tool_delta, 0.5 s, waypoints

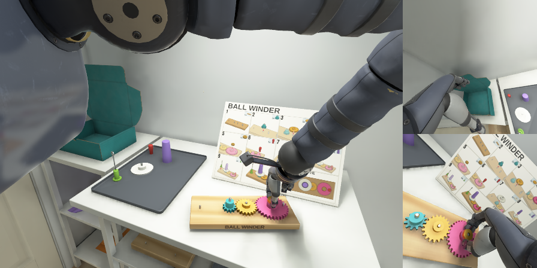R 205 415 503, 0 100 0, 22 0 98, 21, tips 15 28 124, 24 64 125, 6 64 125, -10 41 65, -21 39 59. L -323 -73 787, 0 100 0, 1 0 -100, 96, tips 15 12 123, 21 -106 124, 4 -106 125, -13 -107 122, -28 -104 102. Camera 476, 0 39 92, 100 0 0

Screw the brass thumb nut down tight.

R500500500499500620485t502515496i498492498m500492497r500500495l501500496 L500500500
